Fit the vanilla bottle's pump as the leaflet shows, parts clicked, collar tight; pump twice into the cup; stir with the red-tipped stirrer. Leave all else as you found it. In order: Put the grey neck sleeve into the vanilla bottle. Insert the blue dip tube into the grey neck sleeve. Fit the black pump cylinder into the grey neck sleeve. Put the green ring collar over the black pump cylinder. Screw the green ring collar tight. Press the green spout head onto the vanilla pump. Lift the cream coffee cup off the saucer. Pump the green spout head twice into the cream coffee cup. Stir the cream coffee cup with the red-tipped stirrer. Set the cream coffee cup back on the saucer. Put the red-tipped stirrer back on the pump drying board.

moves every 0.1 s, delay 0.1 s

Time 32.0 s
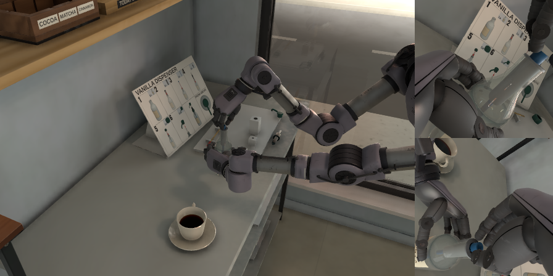C535 R514675522484595525422504438014t515533625i522561626m505561625r489540566l473538559e600675513 L513702523529526592595500470057t515489624i524418625m505416626r486416622l466423610e594660446

R503501500
hold
R501500500
hold
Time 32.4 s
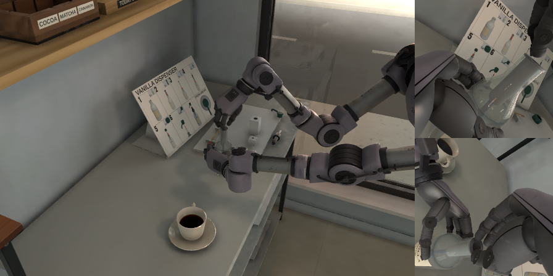C535 R515675522484595525422504438014t515533625i522561626m505561625r489540566l473538559e601676513 L513702523529526592595500470057t515489624i524418625m505416626r486416622l466423610e594660446

hold
R504490504499502501500t500497500i500503500m500503500
R510482509498504501500t500493500i501506500m500507500
R520488518496509502500t500490500i501509500m500510500
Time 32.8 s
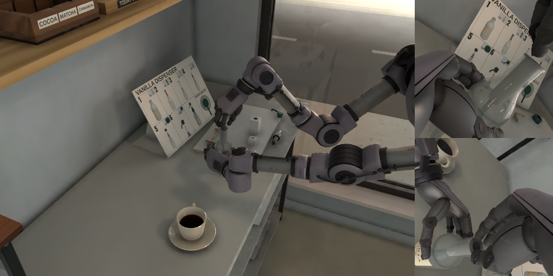C535 R517672523484596525420502439017t515531625i522563626m505563625r489540566l473538559e601676514 L513702523529526592595500470057t515489624i524418625m505416626r486416622l466423610e594660446

R529500526493513503500t500489500i501510500m500510500
R534512531492515504500t500492500i501508500m500508500
R534517531492515504500t500495500
R533521530493516503500
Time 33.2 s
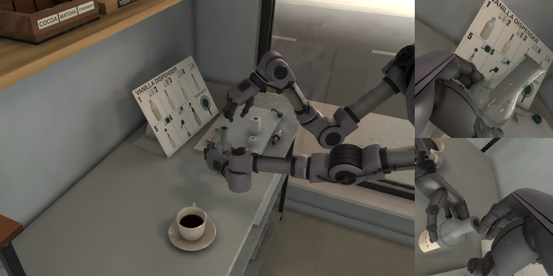C535 R529673534483597519411493455040t515519625i523574626m505575625r489540566l473538559e611687524 L513702523529526592595500470057t515489624i524418625m505416626r486416622l466423609e594660446

R534524531493516503500
R533527531492515504500
R533529531492515504500
R534530531493515504500
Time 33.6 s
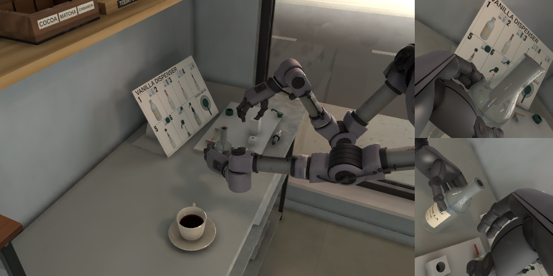C535 R543683546481597512404484477043t515518625i523575626m505576625r489540566l473538559e632699540 L513702523529526592595500470057t515489624i524418625m505416626r486416622l466423609e594660446

R535530531493516504500
R534529530492515504500
R534530531492516504500
R534530531492516504500
